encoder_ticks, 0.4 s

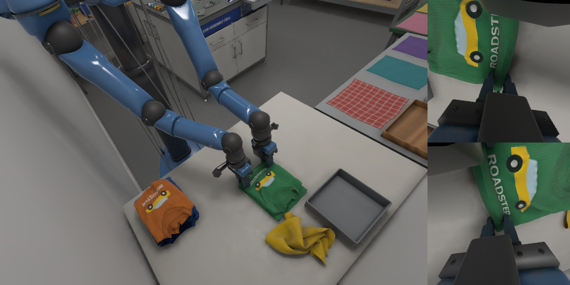R joints -26 37 50 -5 -77 -64, 635 31 21, 21 0 -98, 98 0 21, 23. L joints -5 25 71 -1 -84 -84, 629 169 18, 21 0 -98, -98 0 -21, 24. Torso joints 691. Base. Camera 943 -209 796, -56 28 -78, 61 78 -16
1754,2473,2621,1988,1175,1324,23,1987,2328,2858,2033,1097,1087,24,691,0,0,2048

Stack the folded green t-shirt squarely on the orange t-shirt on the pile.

1758,2497,2571,1988,1195,1322,15,1987,2340,2833,2032,1106,1087,16,691,0,0,2048
